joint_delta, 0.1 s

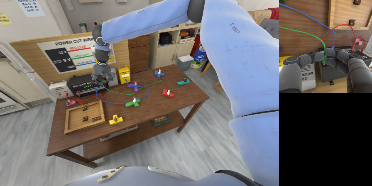R joints 106 1 -108 96 -54 9 78, 696 297 146, 5 29 -96, -35 90 25, 1, tips 0 -15 160, 15 7 161, -15 11 161. Torso joints 664. Base. Head 2 48. Camera 136 1 677, 66 2 -75, 3 -100 0

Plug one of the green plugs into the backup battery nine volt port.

R468455477441493538465499t500517489i500486491m500486492 B500500500
